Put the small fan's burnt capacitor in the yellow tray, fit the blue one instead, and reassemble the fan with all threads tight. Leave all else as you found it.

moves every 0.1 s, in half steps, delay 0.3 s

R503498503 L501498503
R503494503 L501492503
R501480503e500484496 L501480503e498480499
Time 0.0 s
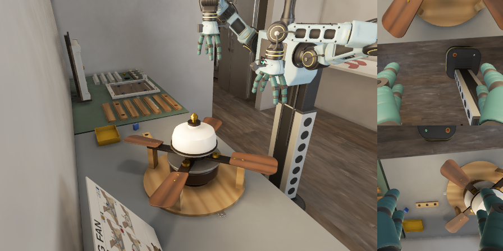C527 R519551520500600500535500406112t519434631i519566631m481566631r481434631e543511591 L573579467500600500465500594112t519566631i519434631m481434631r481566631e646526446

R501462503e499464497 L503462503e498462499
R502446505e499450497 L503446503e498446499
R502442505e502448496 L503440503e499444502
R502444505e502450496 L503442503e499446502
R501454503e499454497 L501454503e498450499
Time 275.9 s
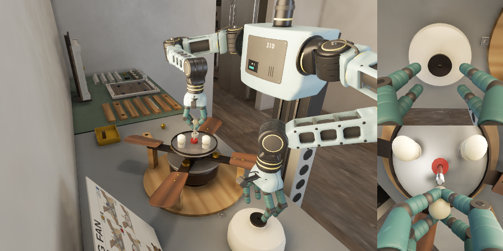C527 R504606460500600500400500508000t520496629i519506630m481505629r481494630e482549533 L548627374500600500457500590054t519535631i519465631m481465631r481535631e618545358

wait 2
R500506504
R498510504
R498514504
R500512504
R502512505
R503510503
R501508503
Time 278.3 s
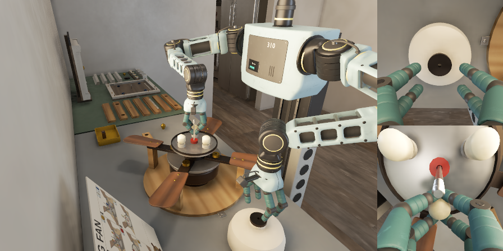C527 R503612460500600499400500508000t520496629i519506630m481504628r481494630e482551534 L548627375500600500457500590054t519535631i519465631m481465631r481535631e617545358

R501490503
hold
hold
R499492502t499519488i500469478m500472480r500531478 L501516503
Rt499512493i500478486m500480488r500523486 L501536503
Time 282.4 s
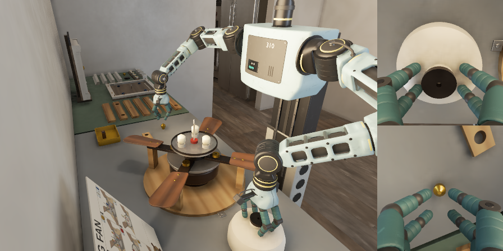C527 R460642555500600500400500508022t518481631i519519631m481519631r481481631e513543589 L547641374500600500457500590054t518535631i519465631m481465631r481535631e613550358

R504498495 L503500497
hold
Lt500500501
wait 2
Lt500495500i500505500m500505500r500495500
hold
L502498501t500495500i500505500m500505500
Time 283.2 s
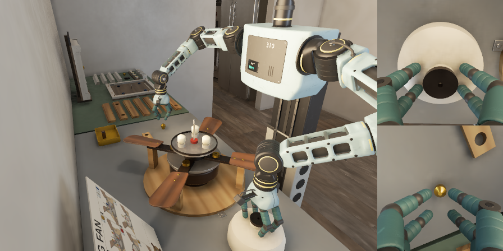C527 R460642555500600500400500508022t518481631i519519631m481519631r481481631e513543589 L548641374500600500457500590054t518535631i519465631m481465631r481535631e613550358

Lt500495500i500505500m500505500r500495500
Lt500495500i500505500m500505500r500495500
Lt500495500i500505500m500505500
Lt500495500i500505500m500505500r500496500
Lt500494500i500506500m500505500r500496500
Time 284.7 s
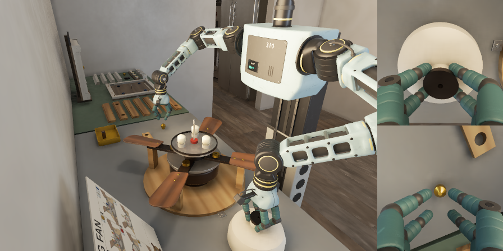C527 R460642555500600500400500508022t518481631i519519631m481519631r481481631e513543589 L548641374500600500457500590021t519519630i519481630m481481630r481520630e613550358

L502498501
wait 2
L503488499
L502474501
L500448504
L495426511
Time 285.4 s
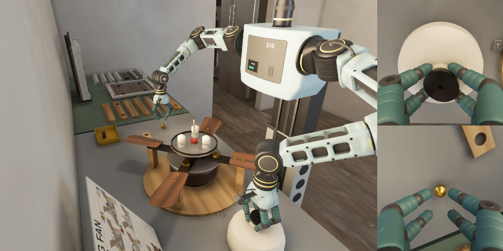C527 R460642555500600500400500508022t518481631i519519631m481519631r481481631e513543589 L548641374500600500457500590020t520518629i519482630m481483630r481518629e613550358

L483406532
L469396554e477484494
R500500500 L455396574e450486490
R500500500 L451398583e432492491
L448400589
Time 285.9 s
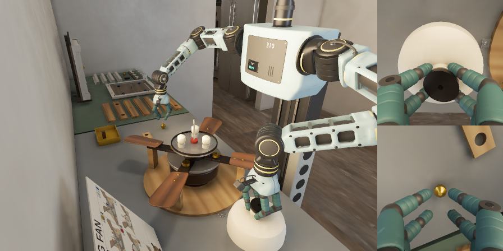C527 R460642555500600500400500508022t518481631i519519631m481519631r481481631e513543589 L546626377500600500457500590019t520518629i519482630m481483630r481518629e615546358

L448402589
L448402589
L448402589
L448402590
L448402590
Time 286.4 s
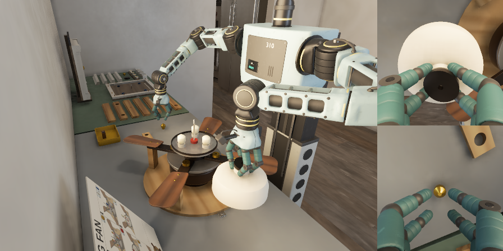C527 R460642555500600500400500508022t518481631i519519631m481519631r481481631e513543589 L535605394500600500457500590019t520518629i519482630m481483630r481518629e601545356

Re500500500 L450402589e388458537
L451402588
L451402588t498474487i501540475m501539474r501462476e402438556
L451402588i501540475m501539474r501462476e411428565
L451402588i501540475m501539474r501462476e425412571
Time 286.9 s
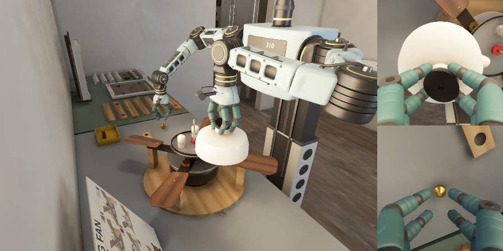C527 R460642555500600500400500508022t518481631i519519631m481519631r481481631e513543589 L521581417501600500457501590019t520518629i519482630m481483630r481518629e571537363

L451408588i501539475m501539474r501462476e436414578
L450438589i501539475m501539474r501462476e438438582
L452478586i501539475m501539474r501462476
L465534561i501539475m501539474r501462476
L482578529i501539475m501539474r501462476
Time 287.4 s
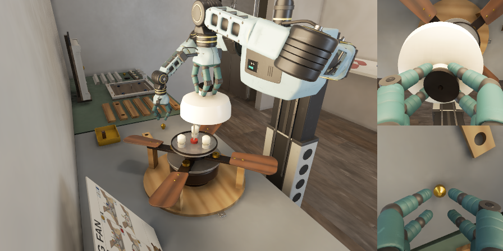C527 R460642555500600500400500508022t518481631i519519631m481519631r481481631e513543589 L510561435501600499457501590019t520518629i519482630m481483630r481518629e556522376

L496598505i501539475m501539474r501462476
L502598496i502539475m501539474r502462476
L504594495i502539475m502539474r502462476
L505588498i502539474m502539473r502462475
L504576500i502539474m502539473r502462475
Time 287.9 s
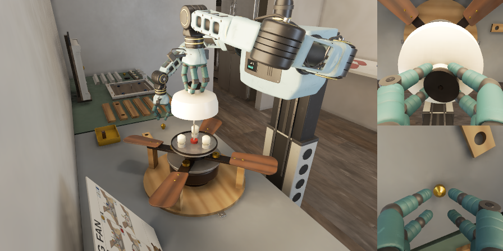C527 R460642555500600500400500508022t518481631i519519631m481519631r481481631e513543589 L503568448501600499457501590019t520518629i519482630m481483630r481518629e547523386

L503560499i502539475m502539474r502462476
L503536497i502539475m502539474r502462476
L505514498i502539475m502539474r502462476
Li502539474m502539473r502462475
Li502539474m502539473r502462475
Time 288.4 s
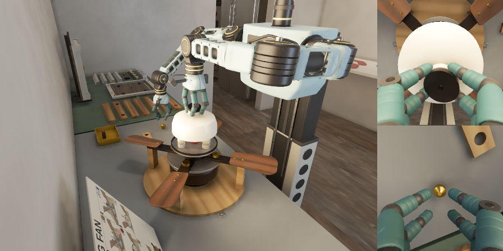C527 R460642555500600500400500508022t518481631i519519631m481519631r481481631e513543589 L503587448501600500457501590019t520518629i519482630m481483630r481518629e546531385

Li502539474m502539473r502462475
Li502539474m502539473r502462475
Li502539474m502539473r502462475
Li502539474m502539473r502462475
L503496497i502539474m502539473r502462475
Li502539474m502539473r502462475
Li502539474m502539473r502462475
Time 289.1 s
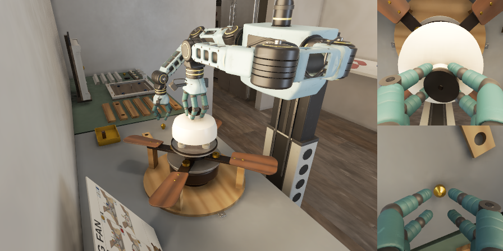C527 R460642555500600500400500508022t518481631i519519631m481519631r481481631e513543589 L503589447500600500457500590019t520518629i519482630m481483630r481518629e546532384

Li502539474m502539473r502462475
Li502539474m502539473r502462475
Li502539474m502539473r502462475
L503502499499500502500i502539474m502539473r502462475
L502508496i502539474m502540473r502462475
L502512496498502504500i503539474m502540473r503462475
L503514497i503539474m502540473r503462475
L503510499i503539474m503539473r503462475
L503506499500500500500i503539474m503539473r503462475
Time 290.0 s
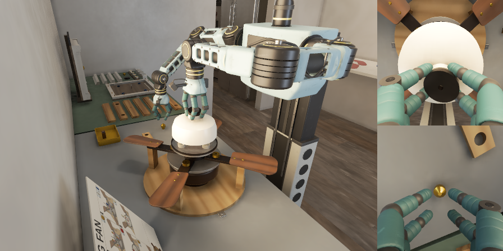C527 R460642555500600500400500508022t518481631i519519631m481519631r481481631e513543589 L503590447500600500457500590019t520518629i519482630m481483630r481518629e546533384

Li503539474m503539473r503462475
Li503539474m503540473r503462475
Li503539474m503540473r503462475
Li503539474m503540473r503462475
L504502500i503539474m503540473r503462475
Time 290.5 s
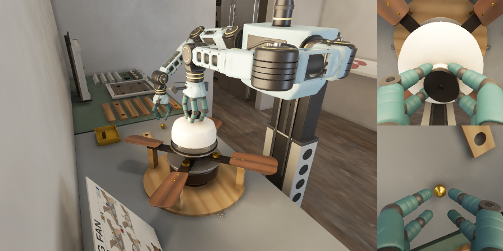C527 R460642555500600500400500508022t518481631i519519631m481519631r481481631e513543589 L503593447499600499458501591019t520518629i519482630m481483630r481518629e546534384

L504510500i503539474m503540473r503462475
L503514499i503539475m503540473r503462475
L503514499i503539475m503540473r503462475
L503512499i503539475m503540473r503462475
L503510499i503539475m503540473r503462475
L503508499i503539475m503540473r503462475
L503508499i503539475m503540473r503462475
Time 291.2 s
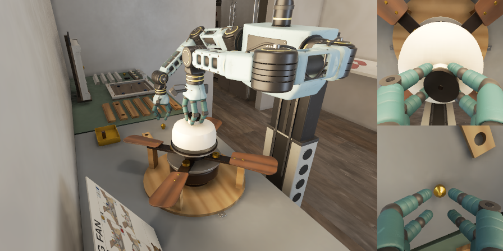C527 R460642555500600500400500508022t518481631i519519631m481519631r481481631e513543589 L503595447499600499458501591019t520518629i519482630m481483630r481518629e546535384

L503506499t497474488i503539475m503540473r503462475
Li503539475m503540473r503462475
Li503539475m503540473r503462475
Lt498474487i503539475m503540473r503462475
Li503539475m503540473r503462475
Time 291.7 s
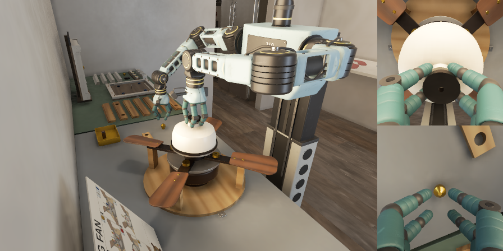C527 R460642555500600500400500508022t518481631i519519631m481519631r481481631e513543589 L503597447499600499458501591019t520518629i519482630m481483630r481518629e546536384

Li503539475m503540473r503462475
L503494497i503539475m503540473r503462475
L503486497i504539475m503540473r503462475
L503484497i504539475m503540473r503462475
L503488497i504539475m503540473r504462475
L503496497i504539475m503540473r504462475
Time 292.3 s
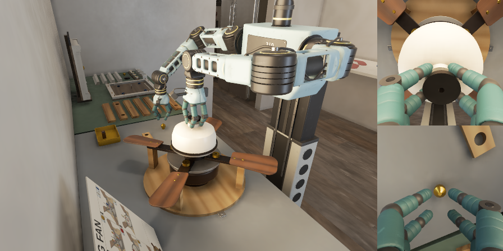C527 R460642555500600500400500508022t518481631i519519631m481519631r481481631e513543589 L503597447499600499458501591019t519518630i519482630m481483630r481518629e546536384

L503502499i504539475m504540473r504462475
L503508499i504539475m504540473r504462475
L503510499i504539475m504540473r504461475
Li504539475m504540473r504461475
L504502500i504539475m504540473r504461475
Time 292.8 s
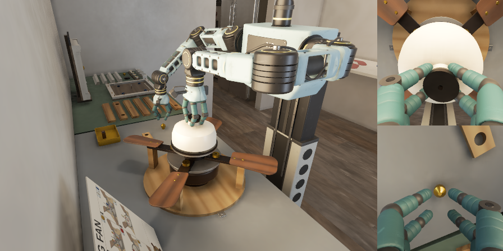C527 R460642555500600500400500508022t518481631i519519631m481519631r481481631e513543589 L503596446499600499458501591019t519518630i519482630m481483630r481518629e546535384

L504500500i504539474m504540472r504461474
Li504539474m504540472r504461474
Li504539475m504540473r504461475
Li504539475m504540473r504461475
R503508499 Li504539474m504540472r504461474
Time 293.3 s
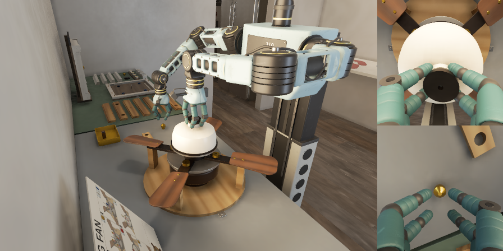C527 R460642555500600500400500508022t518481631i519519631m481519631r481481631e513543589 L503598446499600499458501591019t519518630i519482630m481483630r481518629e546536384

R503526499 L503500499i504539474m504540472r504461474
R504542500 L503504499i504539474m504540472r504461474
R504550500 L502504501i504539475m504540473r504461475
R504550500 L504506502i504539475m504539473r504461474
R503546499 L504506500i504539475m504539473r504461474
R503534499 L503506499i504539475m504539473r504461474
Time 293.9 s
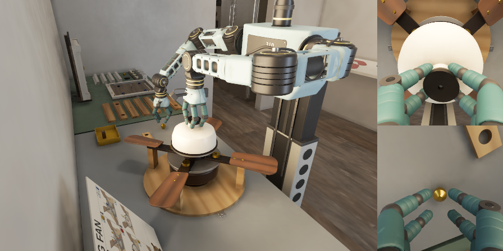C527 R460647555501600500400501509022t518481631i519519631m481519631r481481631e512545588 L503598447499600499458501591019t519518630i519483630m481483630r481518629e546536384

Re487506490 Li504538475m504539473r504461474
Li504538475m504539473r504461474
Li504538475m504539473r504461474
Li504538476m504539473r504461474
Li504538476m504539473r504461474
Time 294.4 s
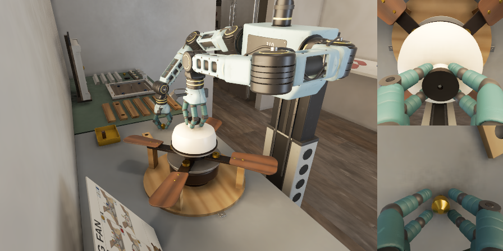C527 R460656555500600500400500508022t518481631i519519631m481519631r481481631e508549585 L503598447499600498458502591019t519518630i519483630m481483630r481518630e546536385

L503500497i504538476m504539473r504461474
L503492497i504538476m504539473r504461474
L503488497i504538476m504539473r504461474
Li504538476m504539473r504461474
Li504539476m504539473r504461474
Li504539476m504539473r504461474
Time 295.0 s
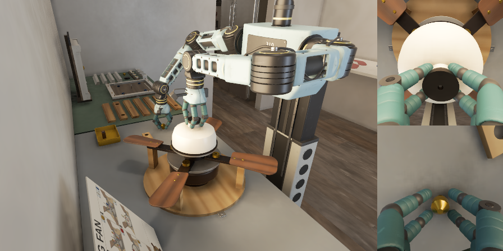C527 R460656555500600500400500508022t518481631i519519631m481519631r481481631e508548584 L503598447499600498458501591019t519518630i519483630m481483630r481518629e546536384

Li504539476m504539473r504461474
Li504539475m504539473r504461474
Li504539475m504539473r504461474
Li504539475m504539473r504461474
Li505539475m504539473r504461474
L503502499i505539475m504539473r504461474
L503504499i505539475m504539473r504461474
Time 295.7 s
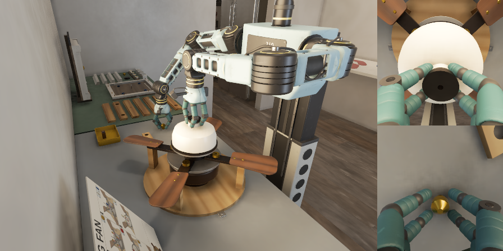C527 R460656555500600500400500508022t518481631i519519631m481519631r481481631e508548585 L503597447499600499458501591019t519518630i519483630m481483630r481518629e546536384

L503506499i505539476m504539473r504461474
L503506499i505539476m504539473r504461474
L503506499i505539475m504539473r504461474
L503506499i505539475m504539473r504461474
Li505539476m504539473r505461474
Lt497474488i505539476m504539473r505461474
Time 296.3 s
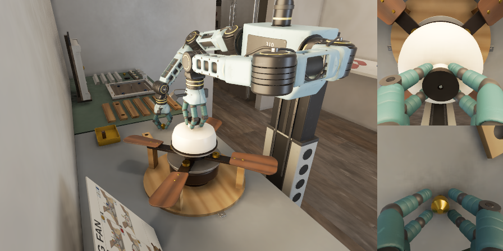C527 R460656555500600500400500508022t518481631i519519631m481519631r481481631e508548585 L503599447499600499458501591019t519518630i519483630m481483630r481518629e546536384

Li505539475m505539473r505461474
Li505539475m505539473r505461474
Li505539475m505539473r505461473
Rt500505500i500495500m500495500r500505500 L504500500t499486495i503522491m503523490r503478490
L504500500500498500500t501500500i500499500m500500501r500500501
Rt500505500m500495500r500505500 Lt500502500i500498500m500498500r500502500
Rt500505500i500495500m500495500r500505500 Lt499504500i500496500m500496500r500504500
Rt500505500i500495500m500495500r500505500 Lt499511500i500489500m500489500r500511500
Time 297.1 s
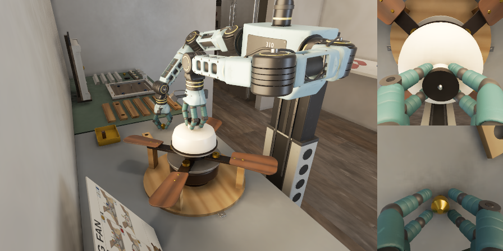C527 R460656555500600500400500508021t518482631i519518631m481519631r481481631e508548585 L503599447499600499458500591020t519518630i519482630m481483630r481518629e546537384

Rt500505500i500495500m500495500r500505500 Lt499516500i500484500m500483500r500517500
Rt500505500i500495500m500495500r500505500 Li500482500m500481500r500518501
R502498501t500505500i500495500m500495500r500505500 Lt500506500i500491500m500489500r500510500
Rt500505500i500495500m500495500r500505500 L503484499i500498500m500497500r500502500
Rt500502499i500498499m500498499r500502499 L503460499t500499501m500502501
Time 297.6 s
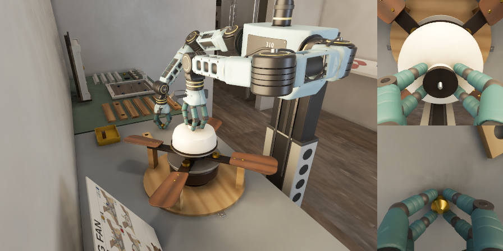C527 R460656555500600500400500508004t518490631i519511631m481510631r481490631e508548584 L503599447499600499457501590047t519532630i519469631m481470631r481531630e546537384

R503494499t500508496i500489495m500488495r500511495 L509436484r500497501
R503484499t500514493i500480489m500480489r500520489 L518420460
R503462493502498501500t500517491i500475486m500475485r500524486 L532428426m500501500
R508436482502494501500t500513493i500480489m500480488r500520489 L543450397
R519420458499482502500t500510495i500483492m500483492r500516492 L551470380
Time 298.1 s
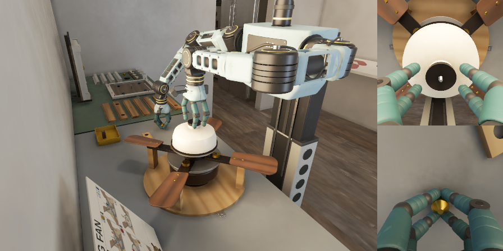C527 R460655555500600500400500508000t519494631i519508631m481507631r481493631e508548585 L503593446499600499457500590055t519535631i519464631m481464631r481536631e547534383

R532416426500466500500t500512494i500481490m500481490r500518490 L554478373
R541418402500454500500t500513493i500479488m500479488r500520488 L552480372e604498436
R545424388501450498500t500515492i500477486m500477486r500522487 L552482372e606498447
R546426385501448498500 L552484372e611502454
R547426383500448500500 L552482372499500497500e609506464
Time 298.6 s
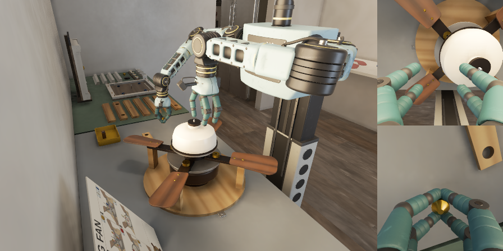C527 R463642548499600500400499498000t519496630i519506631m481506631r481495630e512543588 L512582424498600500457499590054t518535631i519464631m481465631r481535631e564531368

R549426384500446500500 L552482372e604506475
R550426382499446497500e450506460 L554482373
R548426381499446497500e441506447 L547484387
R547426383501446498500e434500437 L539488410499500497500
R547428383500448500500 L525494441
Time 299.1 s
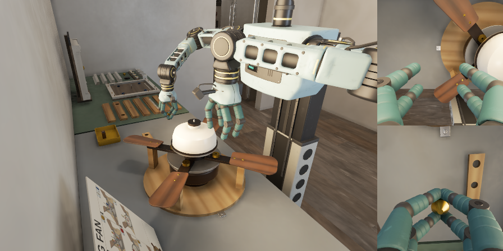C527 R473625523499600501409499459000t519496630i519506631m481505631r481495630e508544585 L522578395499600500457499590054t518535631i519464631m481465631r481535631e589531357

R548428386500448500500 L513496471
R548428386498448499500
R547428387499448497500
R547428387501448498500
R547426387500446500500e456472376
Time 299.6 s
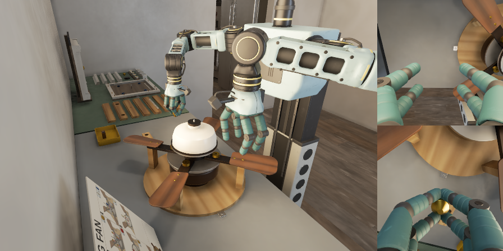C527 R484607493499600501437500422000t519496630i519506631m481505631r481495630e491544566 L530576377500600500457500591054t518535631i519464631m481465631r481535631e603533356

R548426386498446499500
R548426386498448499500
R549436388498448499500
R546452389498448499500
R538484412498458499500
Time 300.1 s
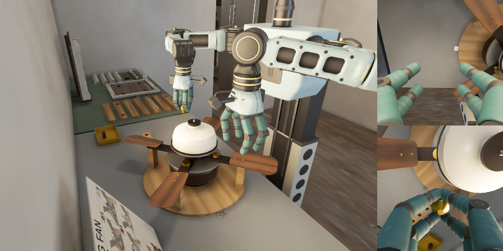C527 R495590466500600501474501403000t519496630i519506631m481505631r481495630e481538538 L530576377500600500457500590054t518535631i519464631m481465631r481535631e603533356

R523522449498476499500
R510538483
R502530501497498501500
hold
Rt499512494i500480489m500480489r500519490
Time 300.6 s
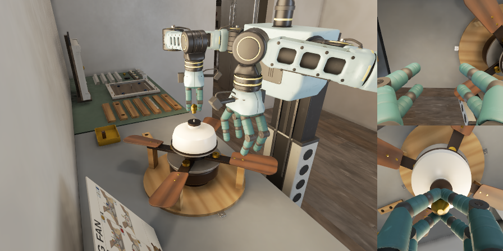C527 R503585446500600502506501400000t519496630i519506631m481505631r481495630e482537519 L530576376500600500457500590054t518535631i519464631m481465631r481535631e603533356

Rt499510495i500483491m500484491r500516492
hold
hold
R500498504
R498498508 L499498506
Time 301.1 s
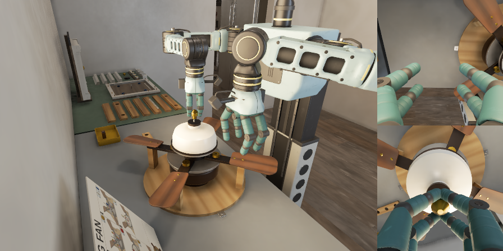C527 R503588446500600501506501400000t519496630i519506631m481506631r481495630e482538519 L530576377500600500457500591054t518535631i519464631m481465631r481535631e603533356

L499498506
hold
hold
hold
R501506503
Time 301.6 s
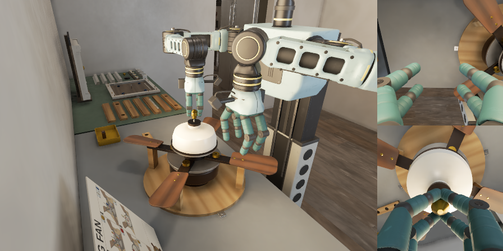C527 R502588447500600500506500400000t519496630i519506631m481506631r481495631e482538520 L530576377500600500457500590054t518535631i519464631m481465631r481535631e602533356

R500514504
R500516504
R500514504
R503510503
hold
R501502503t500512494i500481490m500481490r500518490
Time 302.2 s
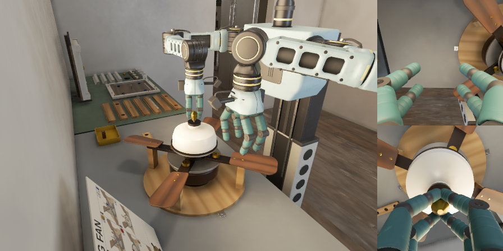C527 R502590447500600500506500400000t519496630i519506631m481506631r481495631e482539520 L530576377500600500457500590054t518535631i519464631m481465631r481535631e602533356

Rt500513493i500479488m500479488r500521488
Rt500515492i500477486m500477486r500523486
Rt499517491i500474484m500474484r500526484
Rt499519489i500471481m500472481r500528481
R501502503500508500500m500471481
R501502503500546500500r500529481
R501502503500588500500
R501502503500616500500
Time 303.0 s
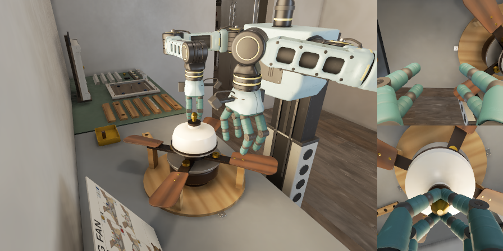C527 R502591447500600500506500400000t519496630i519506630m481505631r481495630e482540520 L530576377500600500457500590054t518535631i519464631m481465631r481535631e602533356

R501502503498626499500
R501502503498630499500
R501502503500630500500
R501502503500630500500r500528481
R501502503500630500500m500471480
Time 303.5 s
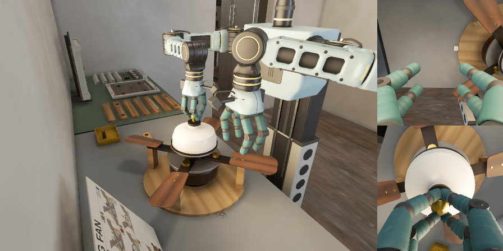C527 R502591447500600500437500422000t519496630i519506630m481505631r481495630e482540520 L530576377500600500457500590054t518535631i519464631m481465631r481535631e602533356

R501502503500630500500e499494502
R501502503500628500500
R501502503499628502500
R501502503499630502500
R501502503500630500500
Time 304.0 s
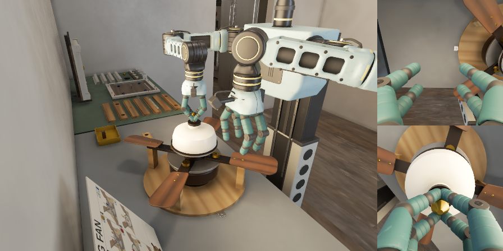C527 R502591447500600500401500513000t519496630i519506630m481505631r481495630e482540520 L530576377500600500457500590054t518535631i519464631m481465631r481535631e602533356

R501504503500630500500
R501504503500630500500
R501502503500630500500
R501502503500630500500
R501504503500628500500
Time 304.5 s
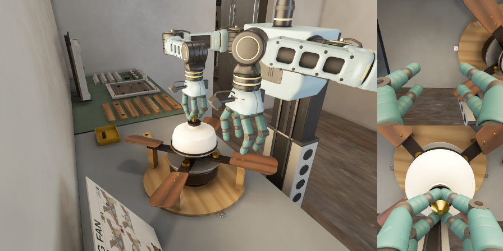C527 R502591447500600500468500595000t519496630i519506630m481505631r481495630e482540520 L530576377500600500457500590054t518535631i519464631m481465631r481535631e602532356

R501504503500628500500
R501502503500630500500
R501502503500630500500
R501504503500630500500
R501504503500630500500
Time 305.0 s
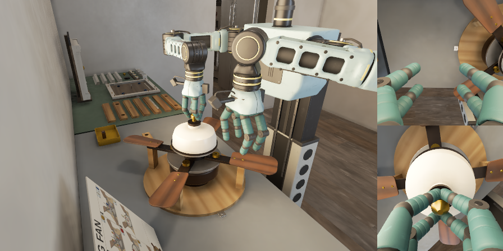C527 R502591447500600500556500583000t519496630i519506630m481505631r481495630e482540521 L530576377500600500457500590054t518535631i519464631m481465631r481535631e602532356

R501502503500630500500
R501502503500628500500
R501504503500628500500
R501504503500630500500
R501502503500622500500
